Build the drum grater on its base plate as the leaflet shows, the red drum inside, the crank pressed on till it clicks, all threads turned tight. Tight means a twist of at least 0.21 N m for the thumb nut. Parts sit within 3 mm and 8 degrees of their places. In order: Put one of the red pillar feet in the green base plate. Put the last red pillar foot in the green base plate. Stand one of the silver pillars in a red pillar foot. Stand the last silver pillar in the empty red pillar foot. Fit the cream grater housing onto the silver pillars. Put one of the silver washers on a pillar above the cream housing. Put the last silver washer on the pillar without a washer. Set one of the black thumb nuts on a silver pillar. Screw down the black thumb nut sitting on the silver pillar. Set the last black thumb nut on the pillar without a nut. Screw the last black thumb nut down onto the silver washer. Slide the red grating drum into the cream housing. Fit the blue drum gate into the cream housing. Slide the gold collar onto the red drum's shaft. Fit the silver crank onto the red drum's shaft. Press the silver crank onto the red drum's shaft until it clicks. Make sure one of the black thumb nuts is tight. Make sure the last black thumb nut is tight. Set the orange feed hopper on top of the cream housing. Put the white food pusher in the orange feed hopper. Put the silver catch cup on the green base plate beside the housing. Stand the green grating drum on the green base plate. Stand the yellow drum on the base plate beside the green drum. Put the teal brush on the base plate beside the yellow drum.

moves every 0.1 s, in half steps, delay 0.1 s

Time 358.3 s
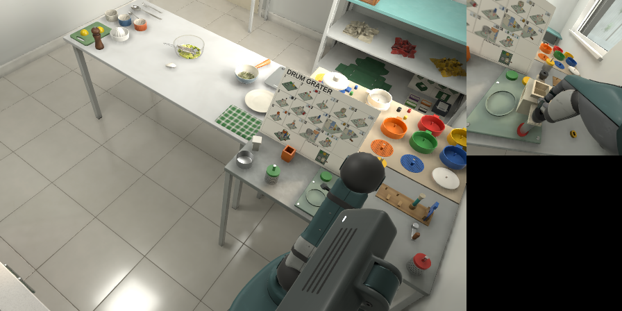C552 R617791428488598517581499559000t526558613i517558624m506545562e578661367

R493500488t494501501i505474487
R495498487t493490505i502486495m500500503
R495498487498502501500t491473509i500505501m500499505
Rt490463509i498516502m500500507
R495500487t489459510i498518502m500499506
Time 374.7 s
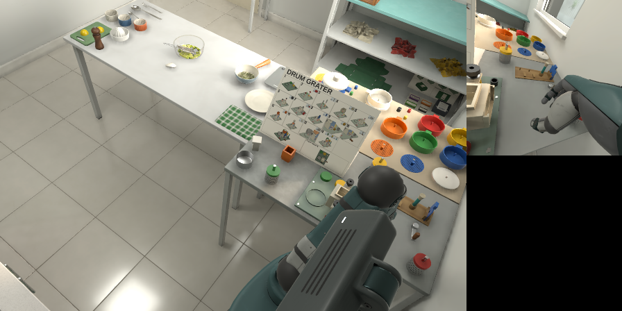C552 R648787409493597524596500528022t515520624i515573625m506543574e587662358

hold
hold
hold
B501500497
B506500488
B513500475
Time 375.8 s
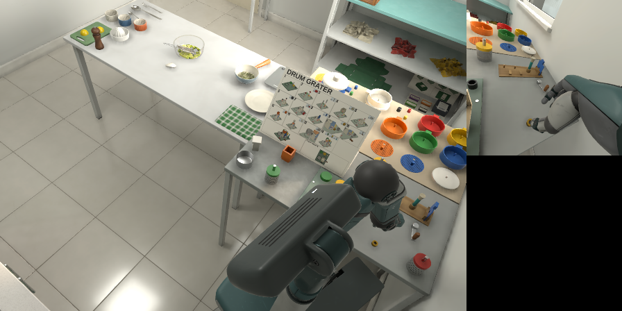C552 R654787402497597524599500511022t515520624i515573625m506543574e585662363

B539497424
B540497422
R501500498500502500500 B539497423
B537498429
B533498435
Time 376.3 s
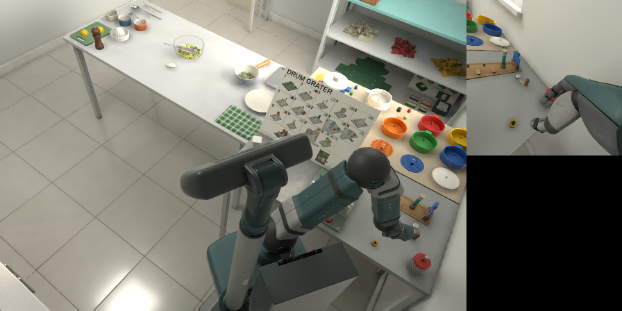C552 R660787390504597524598500482022t515520624i515573625m506543574e583662372

R500500500500500500500 B529498442
B524499452
B518499466
R500500500 B510499478
hold
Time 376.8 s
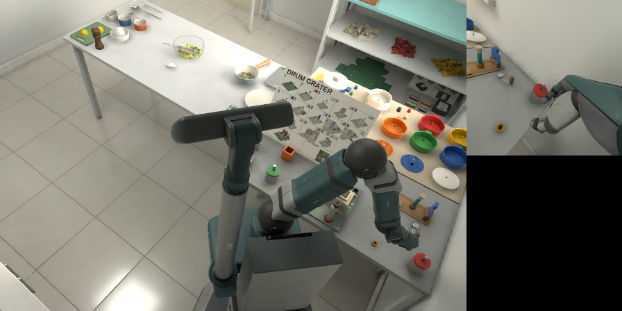C552 R662787383508597523594500466022t515520624i515573625m506543574e583662378

R500500500
hold
hold
R508500500493490496500t500505500i500495500 B500500500
R515502498483480493500
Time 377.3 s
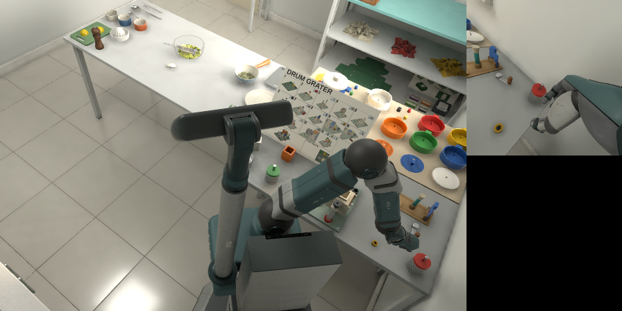C552 R662787382509597523594500466022t515520624i515573625m506543574e583662378

R523504498474470489500i500495500
R531506500469464485500t501509498i501491498m500500499
R533506501463460484500t500501500i500499500m500501500
R534506499461460483500t501508498i501492498m500500499
R534508499459460483500t500497501i500503501m500500501
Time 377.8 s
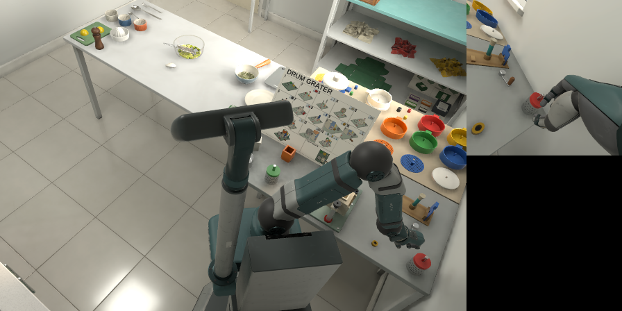C552 R670788381516599500599484498011t515528624i516565625m507543574e588664379

R533508501459462483500
R533508501457464484500i499505501
R534508499457464482500
R534508499455466482500
R532510498455468482500
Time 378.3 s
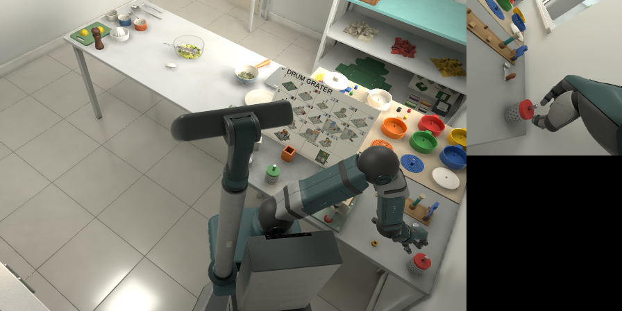C552 R679790380536589472589476538014t515526624i515568625m507543574e595669380

R532510498453470481500
R532512498451470482500
R532512498451472482500
R532512498451474480500
R530510498455478482500
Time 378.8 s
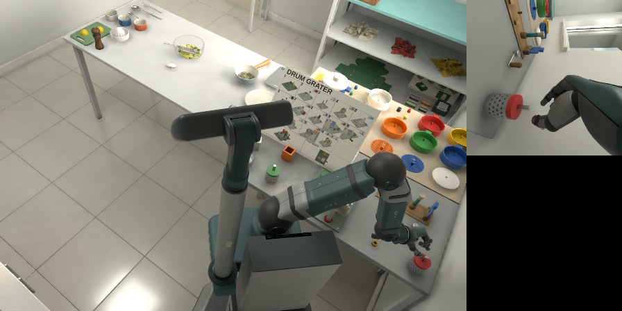C552 R689792378559564451572486568014t515526624i515568625m507543574e603677381

R526508497461482485500
R518508497472488490500
R511506499481492493500
R506502500491496495500
R502500501496498499500
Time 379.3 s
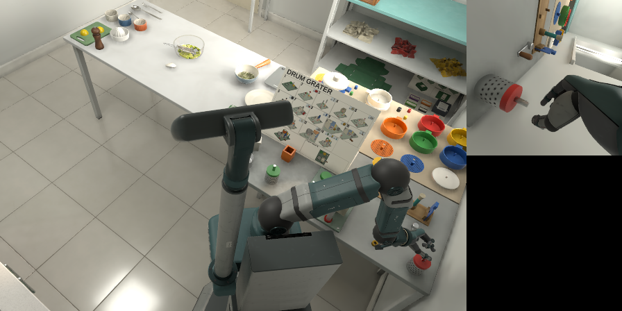C552 R694793378571543444562500579014t515526624i515568625m507543574e609684382

R500500500498500499500
hold
hold
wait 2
R498512499
R496526499
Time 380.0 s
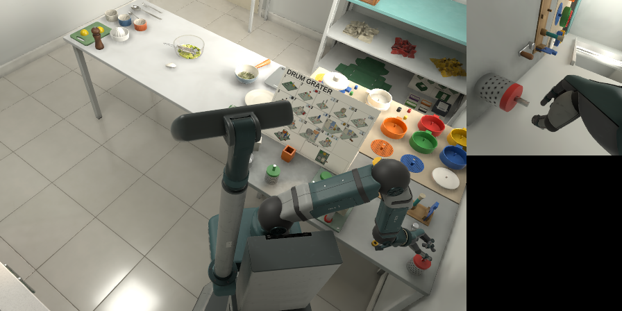C552 R694793378572542444561500579014t515526624i515568625m507543574e610684382

R498542499
R500548500t500505500i500496500
R500536500
R499518502t500505500i500495500
Rt500501500i500499500
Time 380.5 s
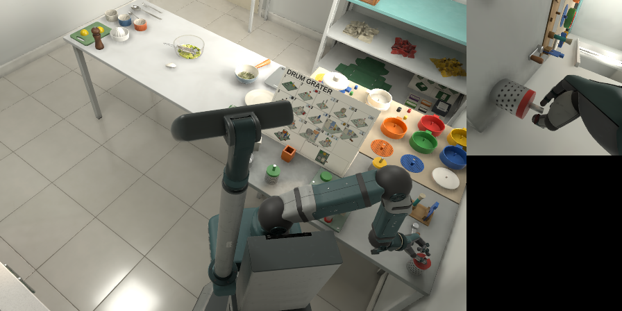C552 R694802377571542444562500579010t515529624i515565625m507543574e615692382

Rt500504499i501495499m500500499
Rt499504500i500496500m499500500
Ri500496500
Rt500503501i500497501
Rt500504500i500496500
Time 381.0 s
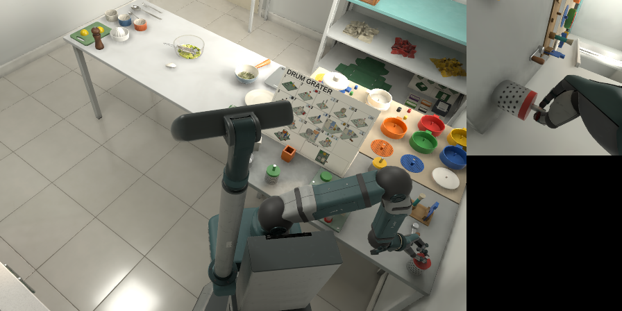C552 R694803378572542444561500579002t515534624i516560625m506543574e615692382

Rt501500500i500495500
Rt500503499i500497499
Rt501507498i501493498m501500498
Rt501512496i502491496m501500497
Rt501512496i502490496
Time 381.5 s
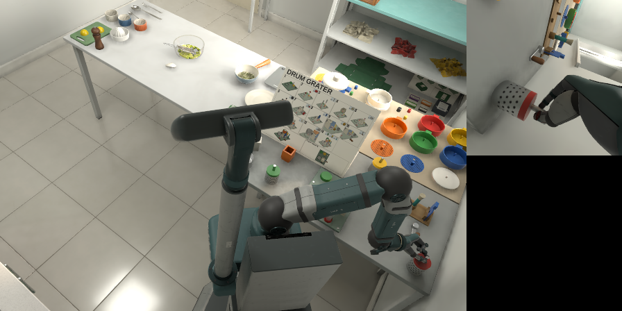C552 R694803378572542444561500579001t515534625i516557626m506543574e615692382

Rt501512496i502490496m500500497
Rm500500497
Rm500500497
Rm500500497
Rt501514495i502486495m500500497
Rt502524491i504477490m500500497
R498496499t504531486i506470485m500500497
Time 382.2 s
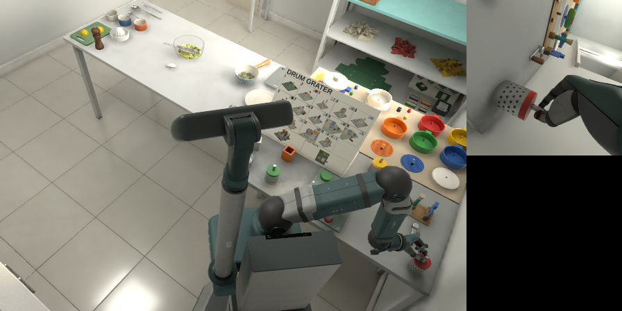C552 R694803378572542444561500579000t515536624i516558625m507544568e615692382

R497478503501500502500t504531485i506470484m500500497
R496460507504500509500i506469484m500501498
R490458520510502524500m500501498
R483468533517504536500
R478480544520506547500
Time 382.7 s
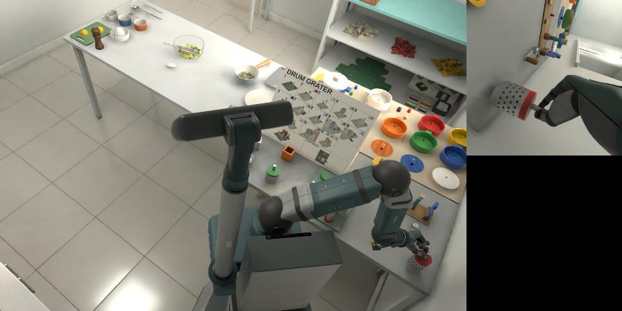C552 R693797379568550446562502579000t515538624i516557625m507544564e610684383

R474490549521508553500
R472496548520512557500
R472502548517514559500
R472506548513516559500
R470508548509518558500
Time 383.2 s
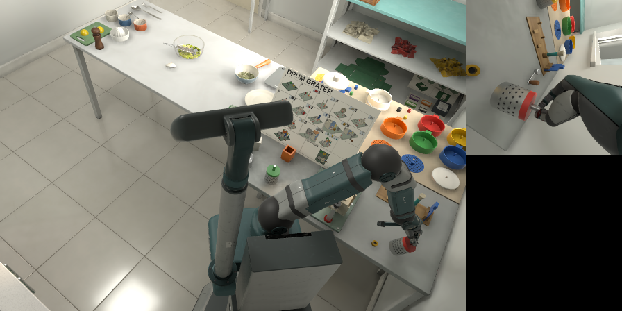C552 R685796391532582453564518575000t515538624i516557626m507545563e601674387

R469512545505520557500
R469514545503522557500
R469516545499522558500
R469518545495522557500
R468518541491524556500
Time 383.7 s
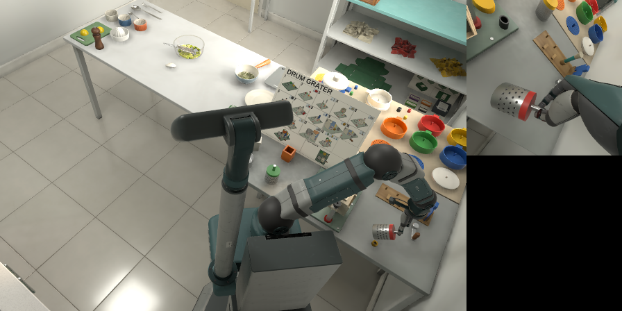C552 R675799403479587456560547565000t515538624i516558626m507545563e606682392

R465518538487524555500
R463518536483524555500
R463520536479522552500
R465518530477520548500
R468514525478518542500
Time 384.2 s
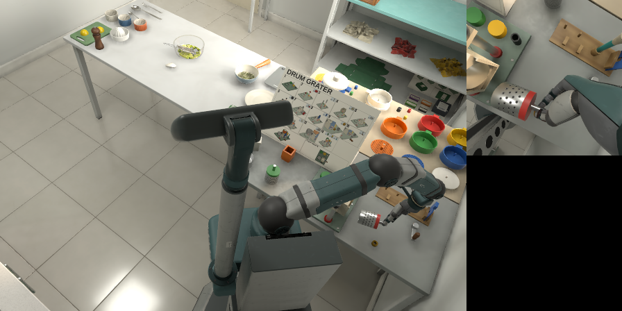C552 R665803413433559456540580545000t515538624i516558626m507545563e617703401

R477508516481512530500
R485504508488508520500
R491502502
R496500501496502505500
hold
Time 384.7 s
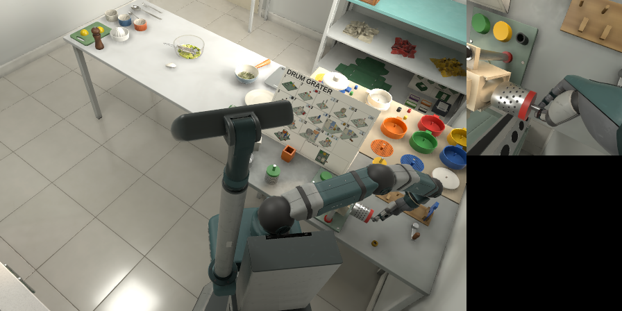C552 R659805418417535457524592530000t515538624i516558626m507545563e621718405

R500500500
hold
hold
hold
R493502502498502501500
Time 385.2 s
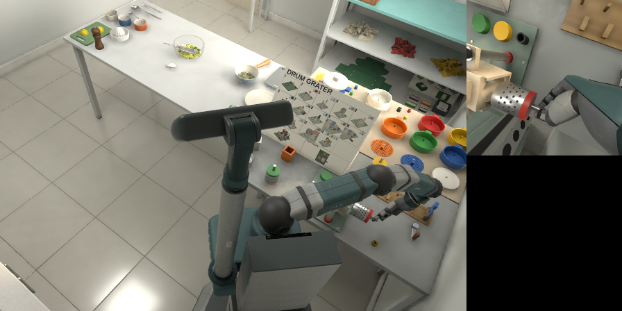C552 R658804418416534457523593529000t515538624i516558626m507545563e622719405

R488502505495504503500
R490502506495504503500
R495500503
R498500499499502502500
hold
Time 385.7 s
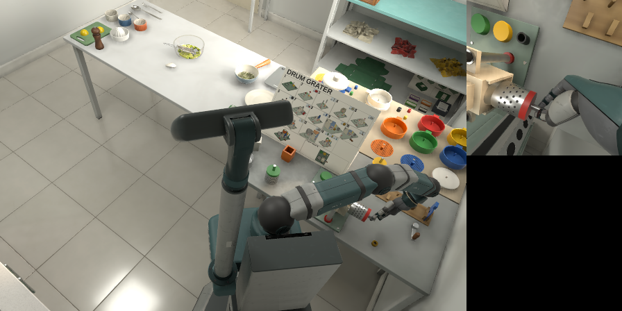C552 R656805419415532458522594526000t515538624i516558626m507545563e621720406

hold
R501500498500500500500t504529487i506468483
hold
hold
hold
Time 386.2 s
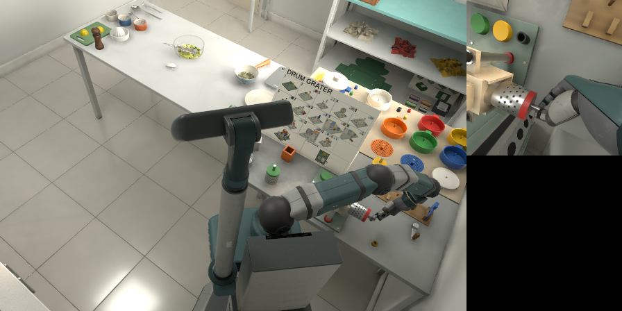C552 R656805419414531458522594526000t516537624i516557625m507545563e621720406

R493498504
R487498509498500499500
R489498509
R492500506
R495500503499500502500
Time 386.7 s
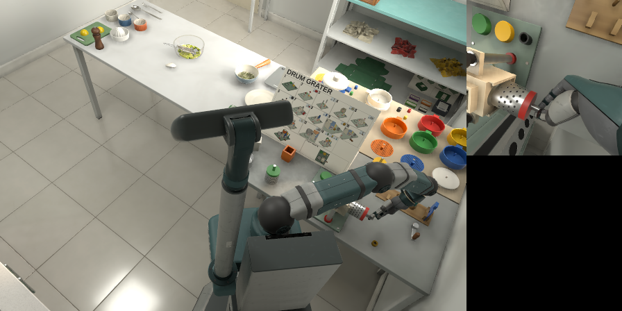C552 R655805420415531458522594525000t516537624i516557625m507545563e621718407

R495500503
R495500503
R493500504498500501500
hold
hold
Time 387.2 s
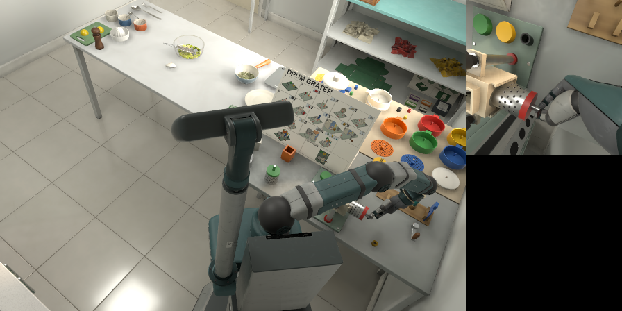C552 R654805421414530458521595524000t515537624i516557625m507545563e621718407

R493500502500500500500
hold
hold
hold
Rt506530485
R495500503
